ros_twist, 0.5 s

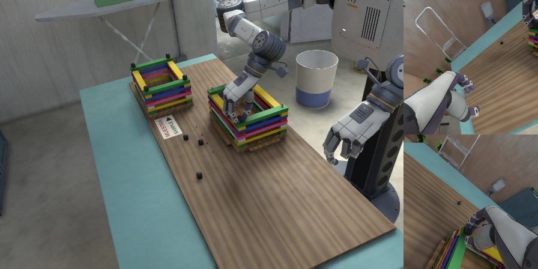R 565 -16 143, 0 0 -100, 100 -10 0, 13, tips 15 33 124, 24 61 126, 6 61 125, -9 40 66, -21 39 60. L 480 300 189, 0 0 -100, -99 11 0, 40, tips 15 -19 124, 24 -74 125, 6 -74 126, -10 -40 66, -21 -39 59. Base. Camera 999 694 756, -31 -72 -63, -88 46 -10

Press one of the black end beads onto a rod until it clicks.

right_twist: {linear: {x: 0.001, y: 0.000, z: 0.004}, angular: {x: 0.00, y: 0.00, z: 0.00}}
right_gripper: {position: 0.000}
right_thumb: {thumb_x: 0.002, thumb_y: 0.024, thumb_z: -0.008}
right_index: {index_x: -0.002, index_y: -0.011, index_z: -0.003}
right_middle: {middle_x: 0.000, middle_y: -0.010, middle_z: -0.004}
right_ring: {ring_x: -0.001, ring_y: 0.001, ring_z: -0.009}
right_little: {little_x: 0.002, little_y: 0.003, little_z: -0.009}
left_twist: {linear: {x: 0.000, y: 0.000, z: 0.000}, angular: {x: 0.00, y: 0.00, z: 0.00}}
left_gripper: {position: 0.040}
left_thumb: {thumb_x: 0.000, thumb_y: 0.000, thumb_z: 0.000}
left_index: {index_x: 0.000, index_y: 0.000, index_z: 0.000}
left_middle: {middle_x: 0.000, middle_y: 0.000, middle_z: 0.000}
left_ring: {ring_x: 0.000, ring_y: 0.000, ring_z: 0.000}
left_little: {little_x: 0.000, little_y: 0.000, little_z: 0.000}
cmd_vel: {linear: {x: 0.000, y: 0.000}, angular: {z: 0.000}}
